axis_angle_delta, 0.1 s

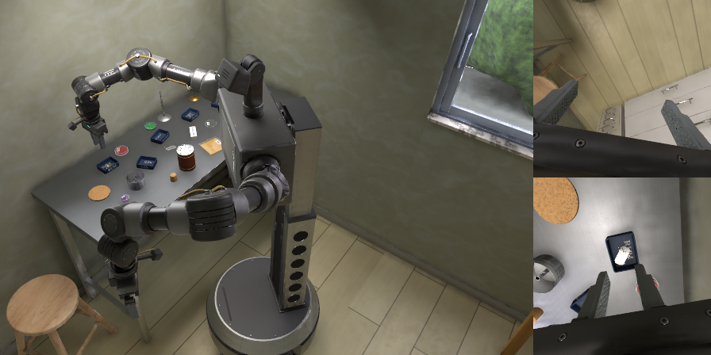R 610 -463 142, 0 0 -100, 61 -79 0, 34. L 492 429 291, 0 0 -100, 0 100 0, 110. Base. Camera 343 1180 1387, -20 -70 -69, -96 26 2

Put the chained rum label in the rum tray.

done
